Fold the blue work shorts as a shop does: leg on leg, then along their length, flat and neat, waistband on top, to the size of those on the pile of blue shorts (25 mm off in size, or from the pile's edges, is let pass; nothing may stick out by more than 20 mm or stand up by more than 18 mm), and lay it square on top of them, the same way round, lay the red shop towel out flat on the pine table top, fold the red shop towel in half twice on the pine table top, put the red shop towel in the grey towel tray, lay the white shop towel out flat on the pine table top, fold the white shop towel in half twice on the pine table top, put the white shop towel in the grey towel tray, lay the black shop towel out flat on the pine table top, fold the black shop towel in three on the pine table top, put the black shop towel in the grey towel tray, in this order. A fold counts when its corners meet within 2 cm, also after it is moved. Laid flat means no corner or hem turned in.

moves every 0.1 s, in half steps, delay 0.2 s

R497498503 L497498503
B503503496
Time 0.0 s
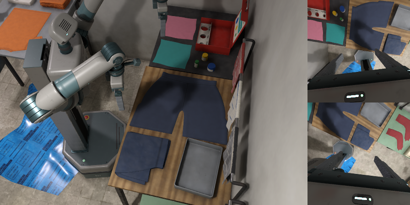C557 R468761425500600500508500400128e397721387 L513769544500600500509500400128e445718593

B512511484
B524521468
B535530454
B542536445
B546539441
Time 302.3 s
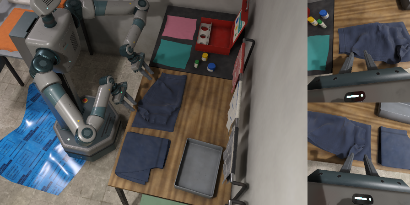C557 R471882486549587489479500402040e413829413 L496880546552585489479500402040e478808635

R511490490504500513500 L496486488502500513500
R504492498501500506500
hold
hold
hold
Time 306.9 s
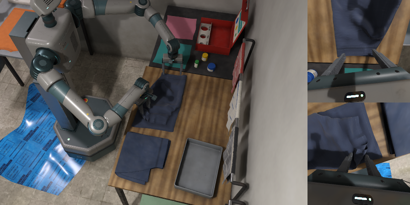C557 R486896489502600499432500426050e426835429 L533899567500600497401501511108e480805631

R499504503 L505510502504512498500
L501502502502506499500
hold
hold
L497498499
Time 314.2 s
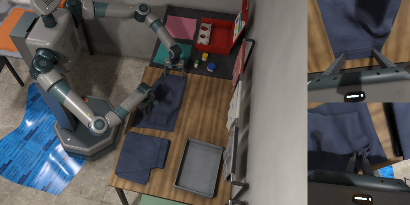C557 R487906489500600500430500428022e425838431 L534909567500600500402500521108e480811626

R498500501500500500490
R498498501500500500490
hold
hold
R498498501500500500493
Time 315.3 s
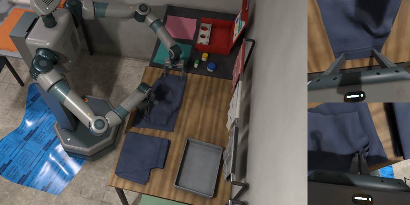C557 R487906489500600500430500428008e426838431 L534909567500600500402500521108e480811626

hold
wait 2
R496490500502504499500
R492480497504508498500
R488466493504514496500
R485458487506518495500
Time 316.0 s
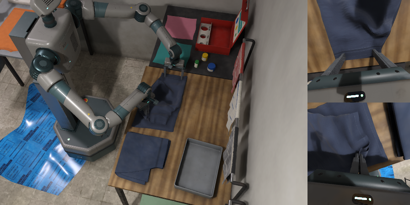C557 R487905489501600500429501429003e425838430 L534909567500600500402500521108e480811626

R481454485507520492500
R479454479507522492500
R476460478508524489500
R477466476509526487500
R476472474508528485500
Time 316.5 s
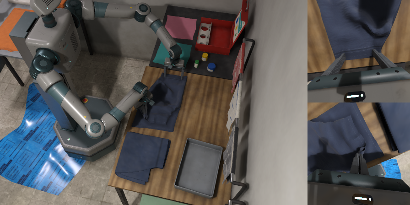C557 R484897486506600504421507439003e419837423 L534909567500600500402500521108e480811626

R475476472510530484500
R474482470508530485500
R476484469510530484500
R475490472508530485500
R478494473507530483500e445504465
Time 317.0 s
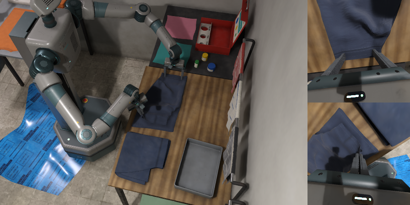C557 R479892481518598508412519457003e408838414 L534909567500600500402500521108e480811626

R478500478506530481500
R480502477505528479500
R479506479505528479500
R481508480504528480500
R484510486503524483500
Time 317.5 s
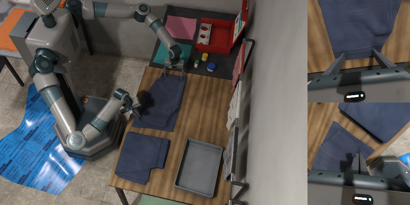C557 R475892475532594507408533477003e396840407 L534909567500600500402500521108e480811626

R488508490503518487500
hold
hold
hold
R498498501
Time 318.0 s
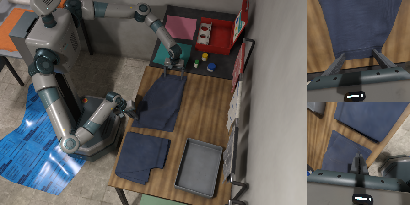C557 R473894472542591504410542490003e390842406 L534909567500600500402500521108e480811626

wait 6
R498498501499502498500
hold
hold
R496504500501502497500
R495510498501504493500
R492518497501506488500
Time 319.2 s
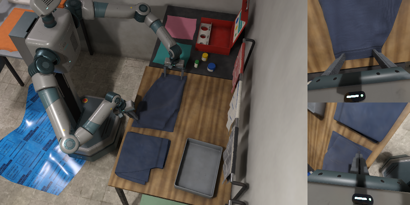C557 R473894472542590504410543491003e389843406 L534909567500600500402500521108e480811626

R489522496501508484500
R489526496501510479500
R489526496501510479500
R489528496500510478500
R489528496500510478500
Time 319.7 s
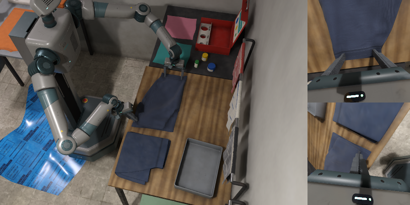C557 R471898472551586502414551496003e382847405 L534909567500600500402500521108e480811626

R490530498501510479500e460526504
R490526498499510480500
R493522499498508483500
R493516499500506487500
R496508500500504491500
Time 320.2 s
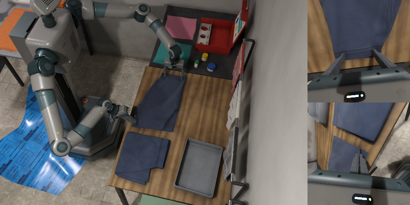C557 R470904471563578499422563501003e373853406 L534909567500600500402500521108e480811626

hold
hold
hold
R498498501500500500510
R496498502500500500513
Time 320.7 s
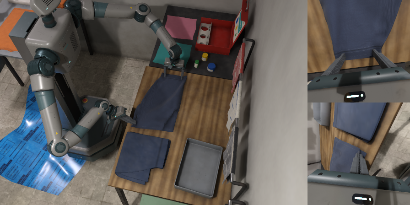C557 R469906471567574497426567503003e371854407 L534909567500600500402500521108e480811626

R496496500
hold
hold
hold
hold
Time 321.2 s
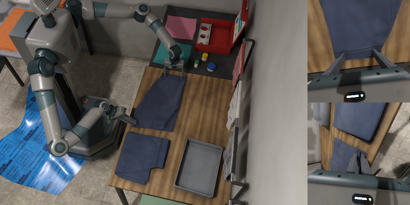C557 R469906471567574497426567503016e370854406 L534909567500600500402500521108e480811626

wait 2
R480496505
R463494507498500501504
R451488509500496504500
R455478509498492510500
R471464505499486516500
R488452504498480523505e542446473
R500444500500478527500e554436473
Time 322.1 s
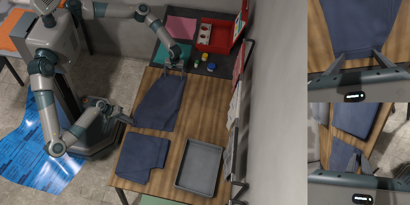C557 R462903472565576499424565501020e368852404 L534909567500600500402500521108e480811626

R504444500498476528500e560436477
R511454499495476527500
R519468497491476527505
R534478497488476526500
R548482494487476524503
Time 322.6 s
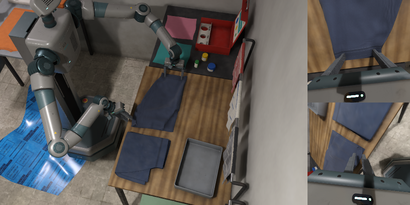C557 R462894472549587506414550487030e379840400 L534909567500600500402500521108e480811626

R564482493486476522500
R573484491486476522500
R581486492486476522500
R584486490485476523505
R584488490485474523500
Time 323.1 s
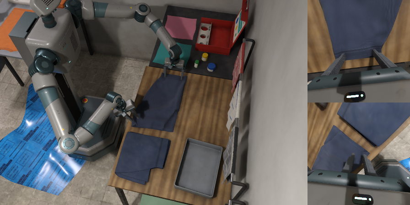C557 R474890470533594505411532468033e397836405 L534909567500600500402500521108e480811626

R582488491486474520500e597468552
R574492492486476520500
R570494492485476519500
R572500493485472514500
R580508494487470509503
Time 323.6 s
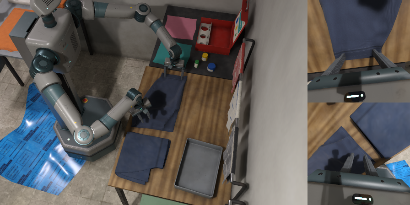C557 R491889468516599500415514450038e416830415 L534909567500600500402500521108e480811626

R580518494487468504500
R573526495486468503500
R555526498487472502500
R538524499491478500500
R520514499
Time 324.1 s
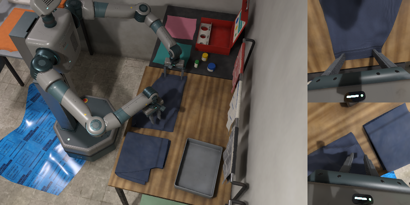C557 R507892467510599493427502431041e428827427 L534909567500600500402500521108e480811626

R506508499497494499500
hold
hold
hold
hold
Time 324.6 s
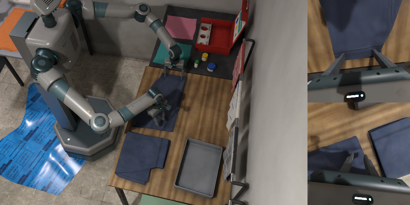C557 R510895466511599490433500426041e430827429 L534909567500600500402500521108e480811626

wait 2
R501502502500494500500
R504508503501486502500
R506518504501476502500
R509522505501470502500
R508524503501466502500
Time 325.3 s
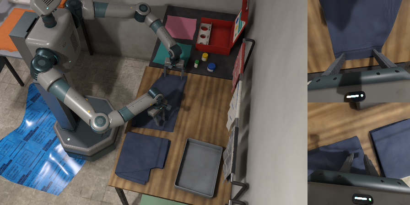C557 R511896467511599491438500422041e430827429 L534909567500600500402500521108e480811626

R508522503503464501500
R507522501502464504500e506498508
R505522502501464502500
R504524503501464502500
R502528504501466502500
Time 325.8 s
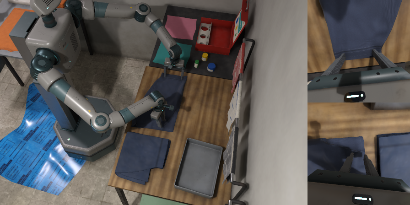C557 R513901467510599495459500409041e431828430 L534909567500600500402500521108e480811626

R499528503501470502500
R497524504500478500500
R496514502500486500500
R496506502
R498500501500498500497
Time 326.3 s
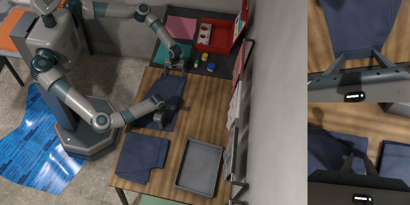C557 R513907468510599497478500402041e430830431 L534909567500600500402500521108e480811626

R498498501500500500509
R498498501
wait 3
R498502501
R498508501
R498512501
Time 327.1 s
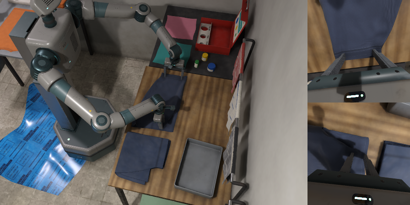C557 R513907468510599498479500402040e430830431 L534909567500600500402500521108e480811626

R498512501
R498508501
hold
hold
hold
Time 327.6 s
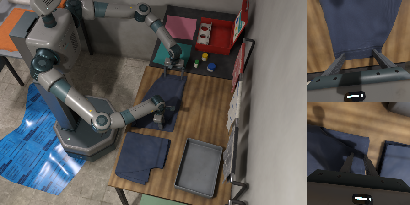C557 R513909468510599498479500402040e430831431 L534909567500600500402500521108e480811626

R498500501500500500491
hold
hold
R497500499500500500503
R497500499500500500496
hold
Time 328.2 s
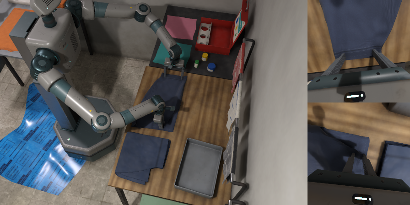C557 R513909468510599498479500402031e430831432 L534909567500600500402500521108e480811626

hold
hold
R500500500500500500493
hold
hold
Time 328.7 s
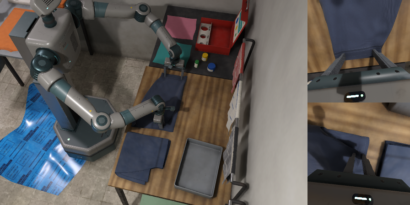C557 R513909468510599498479500402021e430831431 L534909567500600500402500521108e480811626

hold
R498500501499500498495
hold
R497500499
hold
hold
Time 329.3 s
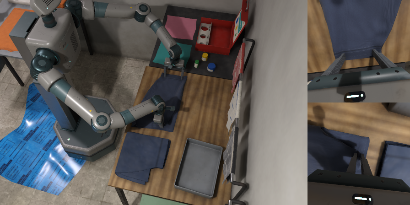C557 R513909468510599498479500402016e430831431 L534909567500600500402500521108e480811626

R497500499500500500494
hold
hold
hold
R499500498500500500494
R499500498500500500494
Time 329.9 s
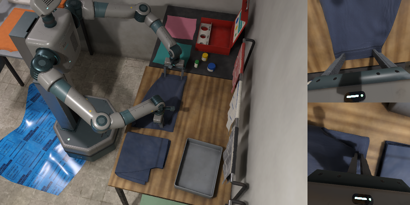C557 R513909468511599498479500402012e430831431 L534909567500600500402500521108e480811626

hold
hold
hold
R497500499
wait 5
R499492498
R499482498
R502470499
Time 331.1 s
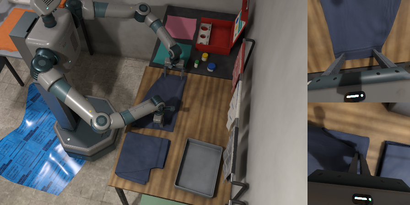C557 R513909468511599498479500402009e430831431 L534909567500600500402500521108e480811626

R502460499
R508456498
R514458497499500503500
R525466497500500504500
R533474495501500506500
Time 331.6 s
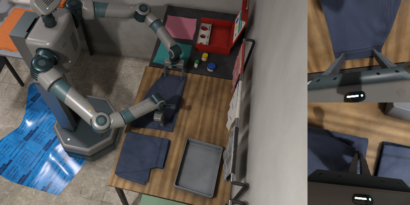C557 R514902467510599498479500402009e431828431 L534909567500600500402500521108e480811626

R539480494501500506500
R541484493
R539492494500502504500
R539498492500502504500
R537508493501500506500
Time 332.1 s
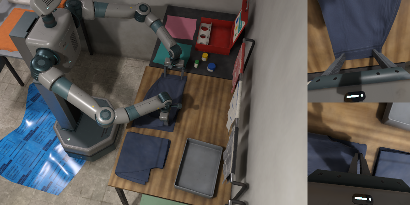C557 R522898466506600499479500402009e438824438 L534909567500600500402500521108e480811626

R533518495501500506500
R523522497501500506500
R514520497
hold
hold
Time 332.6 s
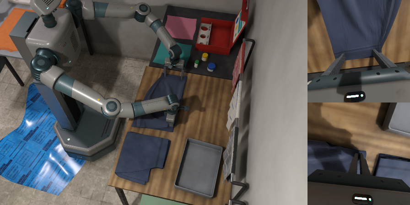C557 R529902465501600500479500402009e445823450 L534909567500600500402500521108e480811626

hold
R497498499500500500500
hold
hold
hold
R498502501
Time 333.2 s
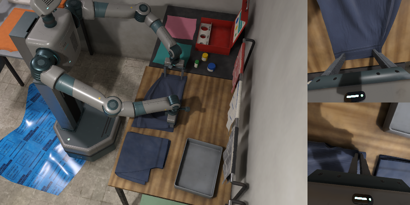C557 R529903465501600500479500402009e445823451 L534909567500600500402500521108e480811626

R497508499
R497516499
R497520499
R496522500
R496522500
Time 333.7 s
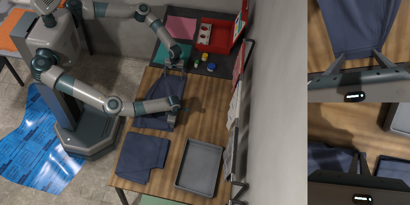C557 R529905465500600500479500402009e445824452 L534909567500600500402500521108e480811626

R496520500
R497514499
R497508499
hold
hold
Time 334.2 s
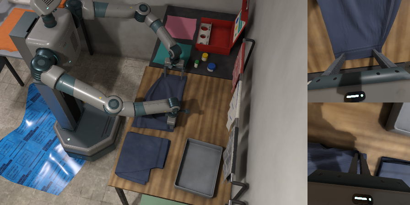C557 R529909465500600500479500402009e445826454 L534909567500600500402500521108e480811626

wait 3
R496498500500500500510
R497498499500500500508
hold
R496498502500500500497
R496498502
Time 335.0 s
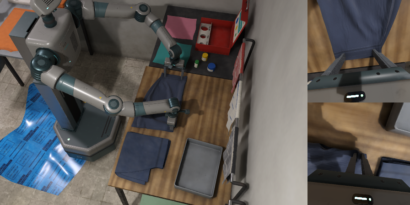C557 R529909465500600500479500402017e445826454 L534909567500600500402500521108e480811626

hold
R496498502500500500510
R496498502
hold
hold
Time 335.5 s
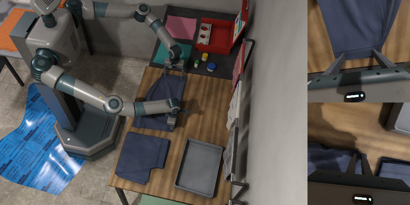C557 R529909465500600500479500402025e445826454 L534909567500600500402500521108e480811626

R497498499500500500509
hold
R497498499500500500508
R496498502
hold
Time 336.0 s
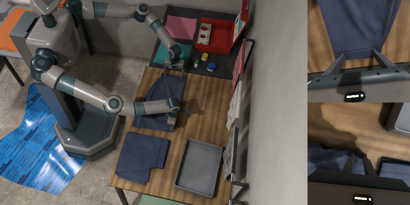C557 R529909465500600500479500402042e445825455 L534909567500600500402500521108e480811626

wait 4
R496498500
hold
hold
R496482500
R494464501500500500493e501480488
R487444502500494496500
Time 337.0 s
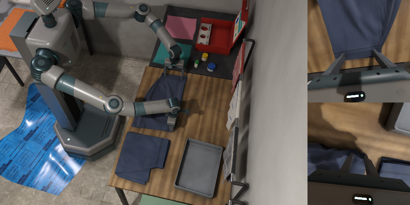C557 R529909465500600500479500402042e445825454 L534909567500600500402500521108e480811626

R477436503500488491497
R457436503499482489500
R437440504500480487496
R423446507500480487500
R414454507501480488495
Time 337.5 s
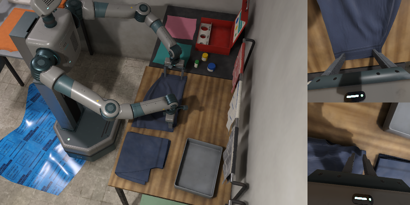C557 R525898465505600499485500401028e439822438 L534909567500600500402500521108e480811626

R411460508499482489500
R409466509499482489495e436496424
R409474509501480488500
R408482507503476487495
R408492508503472487500
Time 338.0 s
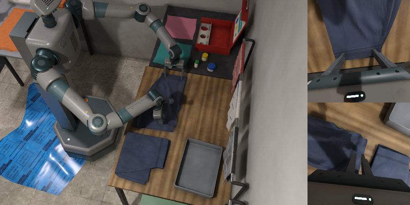C557 R508890467515599500499500400018e424822420 L534909567500600500402500521108e480811626

R408498508503470487496
R411502508504468485500
R411506508505468487492
R411510508505468487500
R413514509505470487500
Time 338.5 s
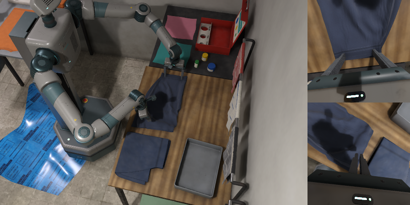C557 R490888468525597505519500402000e408823406 L534909567500600500402500521108e480811626

R428516507503474487500
R445514505502480490500
R466508503502488495500e472496485
hold
hold
